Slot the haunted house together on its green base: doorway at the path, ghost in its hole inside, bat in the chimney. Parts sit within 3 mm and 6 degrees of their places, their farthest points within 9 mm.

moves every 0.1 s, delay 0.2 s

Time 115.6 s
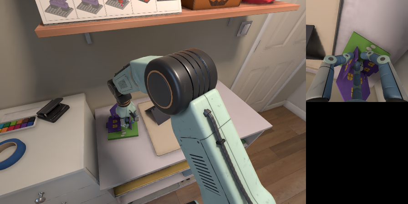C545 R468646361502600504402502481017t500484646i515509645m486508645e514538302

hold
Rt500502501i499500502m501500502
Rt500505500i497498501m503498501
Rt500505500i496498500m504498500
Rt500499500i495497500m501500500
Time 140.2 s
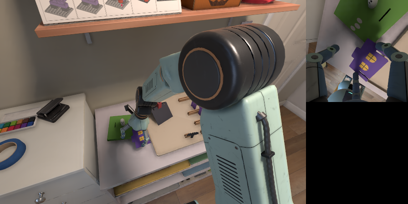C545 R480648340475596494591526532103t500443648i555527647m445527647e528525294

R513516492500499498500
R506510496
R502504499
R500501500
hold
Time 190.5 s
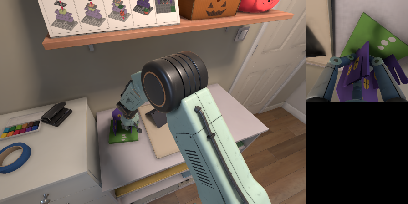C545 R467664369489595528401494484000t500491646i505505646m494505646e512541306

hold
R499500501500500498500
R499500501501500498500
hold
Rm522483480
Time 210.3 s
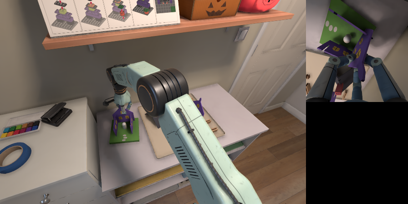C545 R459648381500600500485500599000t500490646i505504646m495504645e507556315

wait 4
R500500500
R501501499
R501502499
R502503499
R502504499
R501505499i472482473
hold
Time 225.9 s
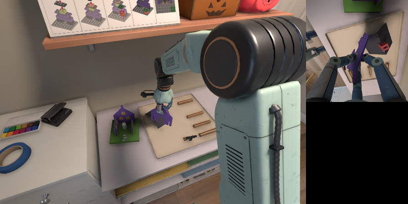C545 R509629366499600499537501593000t500491646i505504645m495504645e535523296

R448493494500484502500
R447495495500485501500
R448499496500485501500
R450501497500485502500
R455502498500487502500m524479476
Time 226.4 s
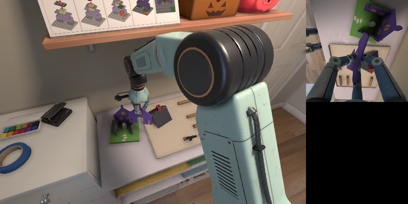C545 R481625362498600499508502600000t500491646i506504645m495504645e525527297

R467506498500490501500
R480509499500494501500
R490507500500497501500
hold
hold
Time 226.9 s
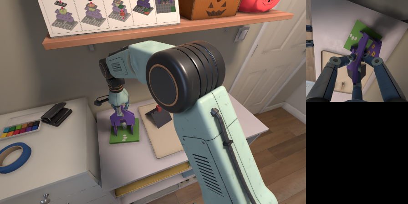C545 R460628360497600498487502599000t500491646i505504645m495504645e515534300

hold
hold
hold
R501500499i475478475m524479477
hold
hold
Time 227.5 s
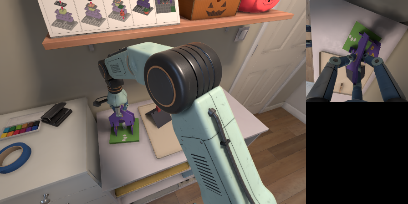C545 R459628360496600498486502599000t500491646i505504645m495504645e514534300

hold
R497501500501500498500
R494501500502500497500m523479478
R495502499
R498503499500500499500
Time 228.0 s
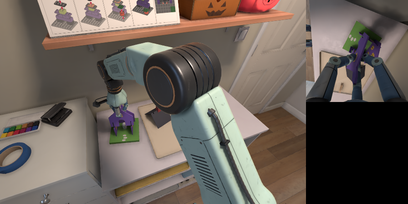C545 R459629360498600499486501599000t500491646i505504645m495504645e514534300

R500504500
R500504500
R501504500
R501505500
R500504500
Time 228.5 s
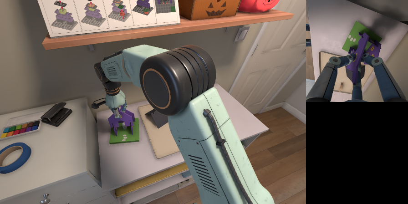C545 R458630359499600499486500599000t500490646i505504645m495504645e512535300

Rt500527481i476478475m522479478
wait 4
R500502500t500528481i477478476m521479479
R500503500
R500504500
R501505500
hold
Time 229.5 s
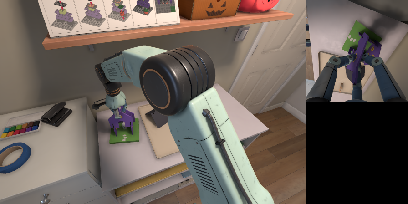C545 R458631360499600500486500599000t500490646i505504645m495503645e512536301

R500503500
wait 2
R501504500501500499500
R501506500m520479480
R501506500
R501507500
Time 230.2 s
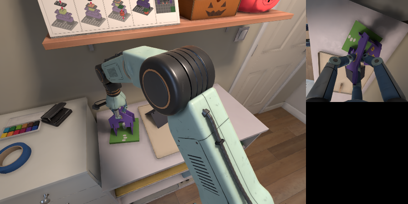C545 R458632360499600500486500599000t500490646i506504645m495503645e512536301

R501507500
R501507500i478477476
hold
hold
hold
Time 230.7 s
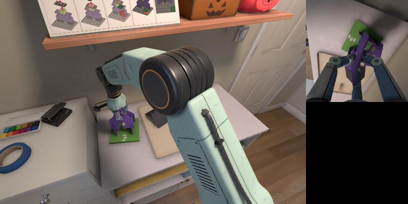C545 R458634360500600501486499599000t500490646i506504645m495503645e512536301

R500505500
R500507500500500498500
R500508499t499528480i478477477m519479481
R500508499501500497500
R500508500501500497500
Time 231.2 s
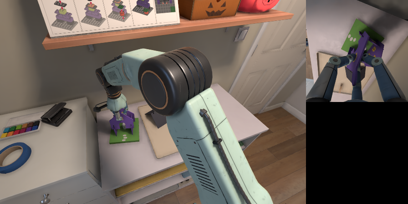C545 R459635360501600501486500599000t500490646i506503645m495503645e511537301

R500508500501500498500
hold
R501504500500500499500
hold
Ri479477477
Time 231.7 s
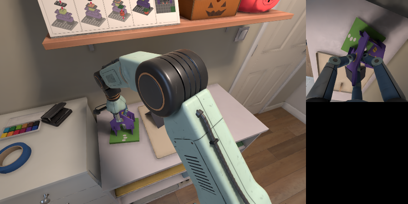C545 R458637360504600502486498599000t500490646i506503645m494503645e510538302

hold
R500505500
R500508500500500499500
R500509500t499529480i480477478m518479482
R500509500500500499500
R500509500
R500507500500500499500
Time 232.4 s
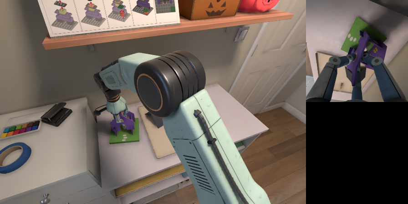C545 R458639360505600502486498599000t500490646i506503645m494503645e509539302

R500505500
hold
hold
R500506500
R500508500
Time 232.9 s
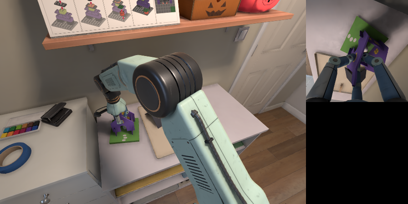C545 R458641360506600502486499599000t500490646i506503645m494503646e508540303

R500509500
R500510499
R501510499501501500500
R501510500t500527482i471483474m529483473
R501508500
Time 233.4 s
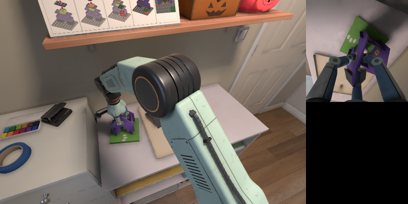C545 R458644360506600502486499599000t500490646i506503645m494503646e508541303

hold
hold
R500507500t500526483
R500509500501500499500
R500510500
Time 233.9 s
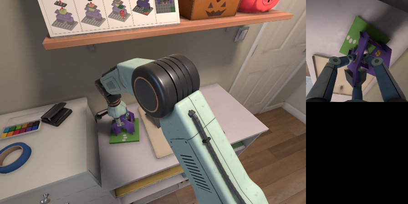C545 R458645360505600503487498599000t500491646i505504645m495504645e508541304

R500510500501501499500
R500511500
R500510500
hold
hold
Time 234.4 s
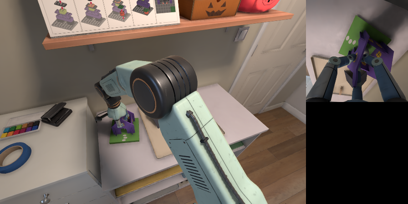C545 R458648359506600504488497599000t500491646i505504645m495504645e507542304

R500507500
R500508500
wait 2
R500504500t500520488i477486482m523486481
R500501500t500507497i492495495m508495495
Rt500499500i501500500m499500500
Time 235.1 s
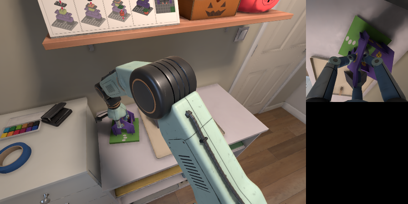C545 R458649359506600504488496599000t500491646i505504645m495505645e506542304

Rt500497500i502501500m498501500
Rt500495499i504502499m496502499
Rt500492500i507503500m491504500
Ri507503501m490504500
Rt500497501m494502501
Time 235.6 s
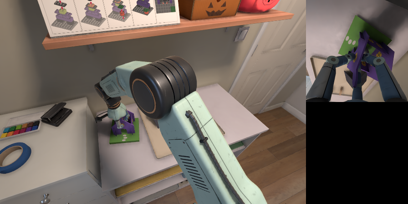C545 R458649359506600504488497599007t500486646i508507645m492507645e507542304

R500497500t500494500i508504501m493503501
R500487500t500483500i517509501m485508501
R500475500
R500463500
R500457500
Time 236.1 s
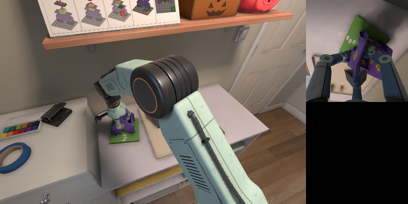C545 R458645359506600504488496599040t500471646i524514647m476514647e507541303

R504463502500499499500m498501500
R509476506501497499500
R520491514501493498500
R531501521501490497500
R539508527501488496500
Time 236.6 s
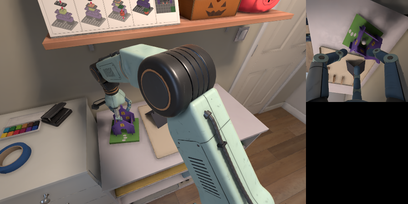C545 R461628361507600506485495599055t500464646i530518647m470518647e512535299

R542510529502487495500
R543511530502486495500
R543511529501486495500
R543511529501486495500
R543510529501486494500
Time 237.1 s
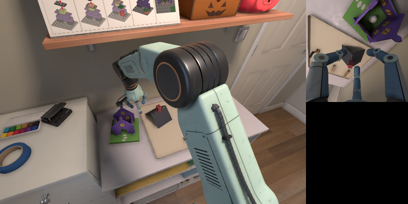C545 R482632377513599511461495592055t500464646i531518647m469518647e518535304

R542510528501487494500
R539511526501488495500
R528513520501491496500
R518514512501495497500
R507509505501498499500
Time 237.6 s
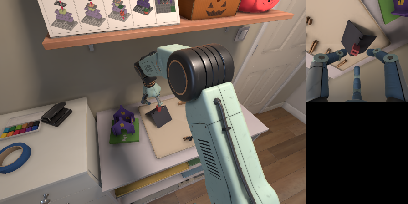C545 R504638392519597516440499580055t500464646i531518647m469518647e524538311

hold
R500500500
hold
R500502500
R500511500
R499520500t500504500i495497500m505497500
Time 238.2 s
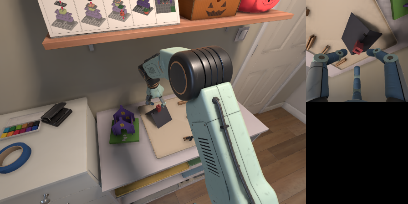C545 R507641394520597517438499578055t500464646i531518647m469518647e525540313

R499523500
R500519500t500504500
R500512500i497498499m503498499
R500504500500499500500t500506498i492495497m508495497
Rt500501500i501500500m499500500
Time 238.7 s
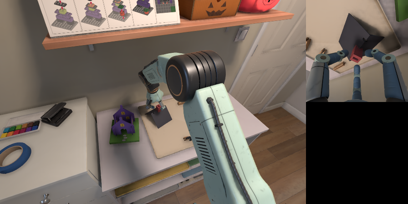C545 R507650394520597517438499578045t500468646i526515647m474515647e524544316

R500499500500500500500t500503501i497498501m502499501
Rm502499501
Rt500504501
Rt500505500i496498500m504498500
Rt500506500i495498500m504498500
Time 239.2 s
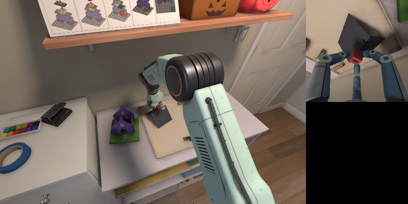C545 R507651394520597517437499578036t500473647i522513647m477513646e524545316

Rt500506500i495497500m504498500
Rt500505500i499500500m500501500
Rt500504498i495497497m505497498
Rt500508496i488493494m512493494
Rt500512493i482489490m519489490
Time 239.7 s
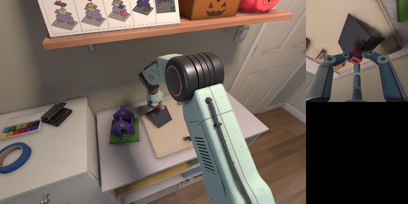C545 R507651394520597517437499578027t500479647i519511647m480511647e524545316

R500499500t500513494i482489490
R500491500i482490490
R500482500
R500476500
R500478500i482491490
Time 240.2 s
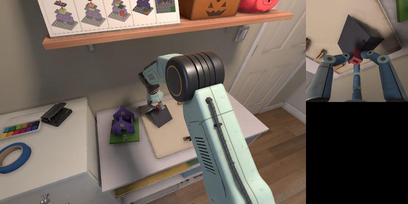C545 R507649394520597517437499578024t500481646i518510646m482510646e524544316

R500486500
hold
hold
hold
R499498490499496500500
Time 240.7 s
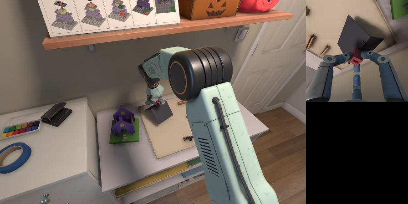C545 R507641394520597517437499578024t500481646i518510646m482510646e525540313

R497495479499491500500
R495492467498486501500
R494491459498483501500i482492491m518492491
R493490454498481501500
R493489451497481501500
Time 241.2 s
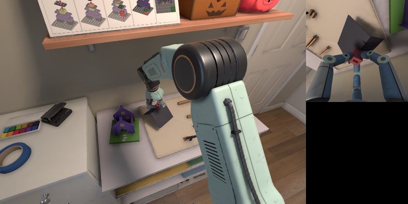C545 R506639384516597518426500567023t500481646i517510646m482510646e527534307

R492488449497482501500
R492488447498481501500
R490488448499482501500
R486489452499484501500
R476490463498486500500
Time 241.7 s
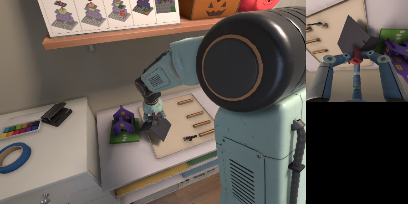C545 R502633356508598520407500537023t500481646i517510646m482510646e532519288

R466490476498487500500
R456490486499487501500
R449489491500487501500
R446489493500488501500
R447490495500489501500t500511495i481492490m518493491
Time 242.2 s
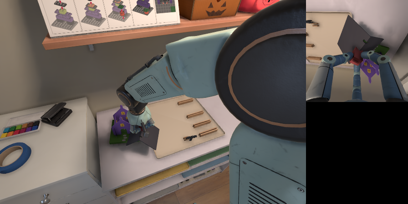C545 R485627341502598521401500512023t500481646i517510646m482510646e533515277

R457491503500491501500
R467493514500493500500
R479496531500494501500
R486499544500494501500
R492501551501495501500
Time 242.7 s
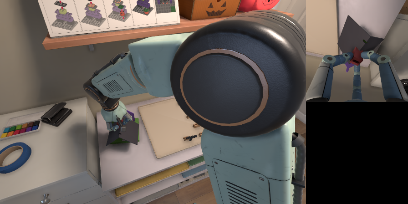C545 R462622343499598521400500494023t500481646i517510646m482510646e523519281

R494503551501496500500
R497506540
R498508527501499501500
R499505514
R500502504
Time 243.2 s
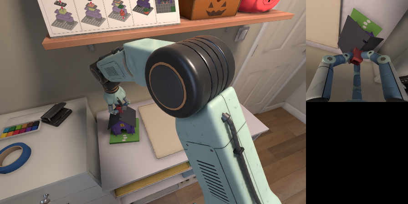C545 R457624366497598521401500487023t500481646i517510646m482510646e516529294

hold
hold
R499500499502500500500
R499500499504500501500i480493490m519493491
R500501498505501501500
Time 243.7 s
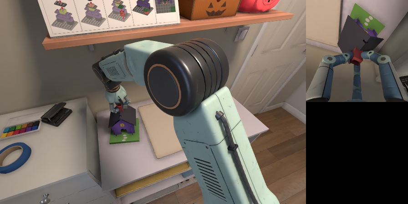C545 R457625369496597522401499487023t500481646i517510646m482510646e515531297

R500502497506500501500
R500502498
R500501499501500500500
R500502500498501499500
R500502500496500499500
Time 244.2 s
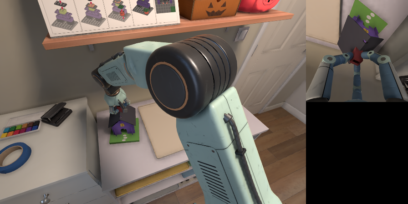C545 R457625368494595529401498487023t500481646i517510646m482510646e516529294

R500502501495500500500
R500502501496500500500
R500501501497500500500
R500500500499500500500
hold
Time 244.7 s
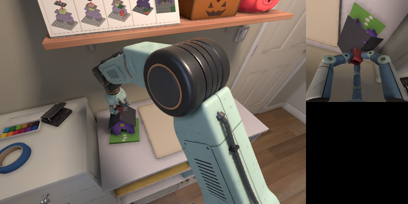C545 R457626368495597523401498487023t500481646i517511646m482511646e515531296

Rm520493490
R500501500t500511495i479492489m521493489
R500505501499500500500t500512494i478491488m522492488
R501510501
R501513502498500500500i477491488
R501513501
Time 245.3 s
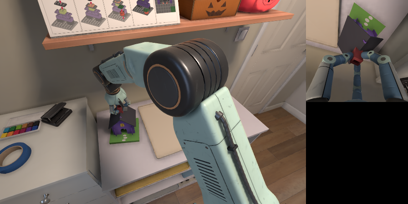C545 R457627368495597522401498487023t500482646i517510646m483511646e514532297

R500507501
hold
R500504500
hold
Ri477491487m523492488
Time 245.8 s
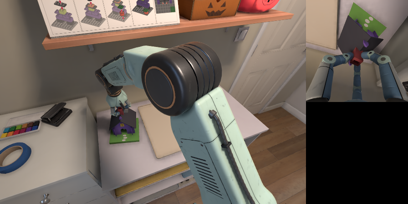C545 R457631369495598521401498487023t500482645i517511646m482511646e513533299

Ri476490487
R500505500
R500506500i477491487
hold
R500506500
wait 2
R500503499t500506498i488495495m513496495
R500501499t500499500i499500500m501500500
R500501500t500498500i502501500m499501500
Rt500496500i503502500m497502500
Rt500493500i506503500m495503500
Rt500492500i507504500m494504500
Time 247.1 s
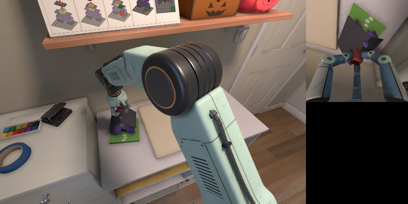C545 R457631369495598521401498487026t500480645i518511646m480511646e513533298

Rt500495501i505502500m496502500
Rt500497501
R500498500t500503501i497498501m503498501
R500488500
R501478499t500505500i496498500m504498500
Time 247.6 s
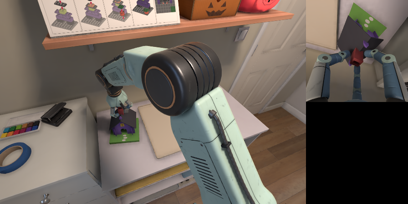C545 R457632369496598521401498487042t500472646i525515646m475515646e513533299

R505478499499502502500t500502499
R511484498498504503500t500507498i491495497m508495497
R521494497497508506500t500502500i496498499m503498499
R529503495496512508500t500505498i493495497m507496497
R534508494495514509500t500497501i503501501m498501501
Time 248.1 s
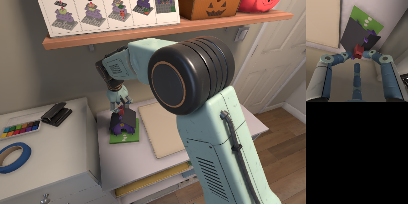C545 R460623368494598519401496490029t500478646i520512646m480512646e517530296

R536510493495514509500
R537511493494515509500m496502502
R536510494493514509500
R536510494493514509500
R536511494493514508500
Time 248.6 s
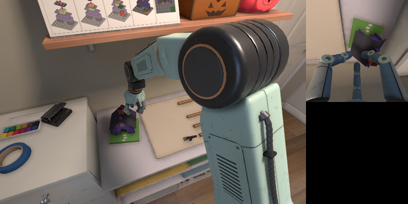C545 R477627365482597513403480516028t500477646i519511646m481511646e528523293

R536511493492514508500
R535511493492514508500
R537511494491515508500
R537511494491514508500
R536511493491513508500
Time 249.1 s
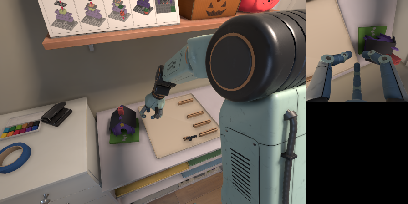C545 R496633362469595506416469544029t500477646i519511646m480511646e537521293

R536511493490514507500
R536510494490514507500
R536511494489513507500
R537511493489513506500
R537511493489513506500
